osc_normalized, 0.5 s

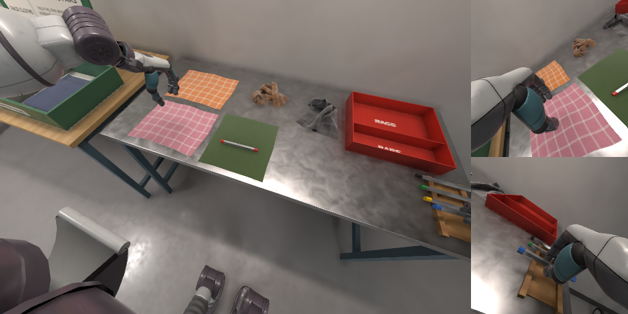R 594 -563 72, 29 1 -96, 96 5 29, 9, tips 21 44 152, 29 73 155, 6 74 154. L 567 466 193, -1 0 -100, -100 0 1, 50, tips 21 -23 153, 30 -93 155, 6 -93 154. Base. Head 24 57. Camera 197 28 585, 49 22 -84, 41 -91 0

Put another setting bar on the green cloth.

[-0.034, 0.470, 0.063, 0.000, 0.000, 0.000, 1.00, 0.000, 0.000, 0.000, 0.000, 0.000, 0.000, 0.000, 0.000, 0.000, 0.000, 0.000, 0.000, 0.000, 0.000, 0.000, 0.16, 0.000, 0.000, 0.000, 0.000, 0.000, 0.000, 0.000, 0.000, 0.000, 0.000, 0.000, 0.000, 0.000, 0.000]
